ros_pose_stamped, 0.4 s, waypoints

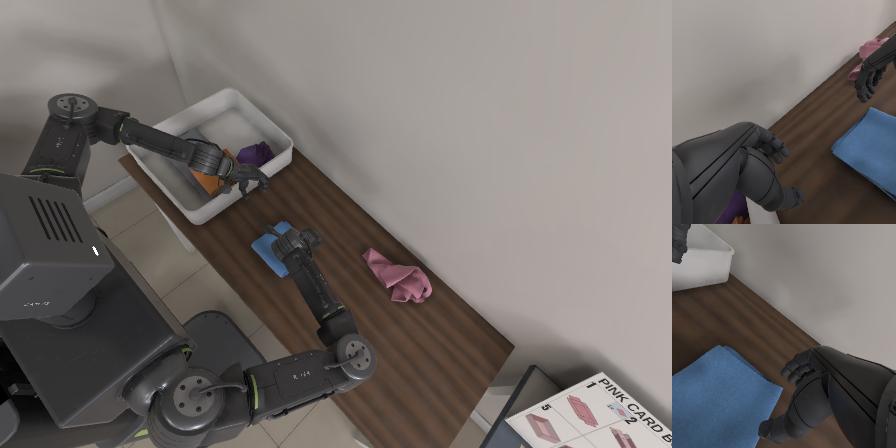R 486 -29 881, -10 12 -99, 99 3 -10, 58, tips 12 4 104, 18 75 105, 3 75 105, -11 75 102, -24 77 91. L 486 175 931, -3 -19 -98, -98 18 -1, 39, tips 12 -13 105, 18 -66 105, 3 -65 105, -11 -65 102, -23 -67 92. Base. Camera 188 -304 1828, 40 24 -89, 70 -70 13
right_pose: {position: {x: 0.4863, y: -0.0289, z: 0.8808}, orientation: {x: -0.696, y: -0.713, z: -0.007, w: 0.079}}
right_gripper: {position: 0.0580}
right_thumb: {thumb_x: 0.0124, thumb_y: 0.0041, thumb_z: 0.1045}
right_index: {index_x: 0.0178, index_y: 0.0748, index_z: 0.1053}
right_middle: {middle_x: 0.0029, middle_y: 0.0746, middle_z: 0.1054}
right_ring: {ring_x: -0.0106, ring_y: 0.0752, ring_z: 0.1021}
right_little: {little_x: -0.0237, little_y: 0.0770, little_z: 0.0911}
left_pose: {position: {x: 0.4864, y: 0.1751, z: 0.9314}, orientation: {x: 0.636, y: -0.766, z: 0.065, w: 0.070}}
left_gripper: {position: 0.0394}
left_thumb: {thumb_x: 0.0122, thumb_y: -0.0135, thumb_z: 0.1045}
left_index: {index_x: 0.0179, index_y: -0.0655, index_z: 0.1053}
left_middle: {middle_x: 0.0034, middle_y: -0.0654, middle_z: 0.1054}
left_ring: {ring_x: -0.0109, ring_y: -0.0654, ring_z: 0.1023}
left_little: {little_x: -0.0234, little_y: -0.0672, little_z: 0.0922}
base: {forward: 0.0000, left: 0.0000, turn_left: 0.000}

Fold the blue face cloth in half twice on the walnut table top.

right_pose: {position: {x: 0.4698, y: -0.0040, z: 0.8610}, orientation: {x: -0.703, y: -0.711, z: 0.004, w: 0.021}}
right_gripper: {position: 0.0674}
right_thumb: {thumb_x: 0.0124, thumb_y: -0.0004, thumb_z: 0.1045}
right_index: {index_x: 0.0178, index_y: 0.0789, index_z: 0.1053}
right_middle: {middle_x: 0.0029, middle_y: 0.0791, middle_z: 0.1054}
right_ring: {ring_x: -0.0106, ring_y: 0.0797, ring_z: 0.1022}
right_little: {little_x: -0.0237, little_y: 0.0804, little_z: 0.0899}
left_pose: {position: {x: 0.4468, y: 0.2166, z: 0.9446}, orientation: {x: 0.615, y: -0.779, z: 0.121, w: -0.021}}
left_gripper: {position: 0.0442}
left_thumb: {thumb_x: 0.0122, thumb_y: -0.0113, thumb_z: 0.1045}
left_index: {index_x: 0.0179, index_y: -0.0672, index_z: 0.1053}
left_middle: {middle_x: 0.0033, middle_y: -0.0675, middle_z: 0.1054}
left_ring: {ring_x: -0.0109, ring_y: -0.0672, ring_z: 0.1023}
left_little: {little_x: -0.0233, little_y: -0.0689, little_z: 0.0922}
base: {forward: 0.0001, left: -0.0001, turn_left: 0.000}
